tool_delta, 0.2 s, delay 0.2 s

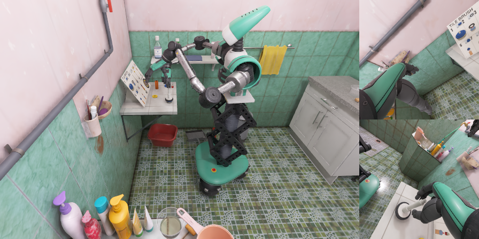R -83 683 1413, 3 100 -2, -9 -1 -100, 28, tips 15 25 125, 24 68 125, 6 68 125, -10 40 66, -22 40 59. L -128 464 1034, 0 100 0, 100 0 2, 96, tips 15 12 123, 21 -106 124, 4 -106 125, -13 -107 122, -28 -104 102. Base. Camera 1660, 0 59 81, 100 -1 0

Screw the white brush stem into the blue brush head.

R499500501503502391501t500499500m500500500r500500500l500500500 L500500500 B500500500
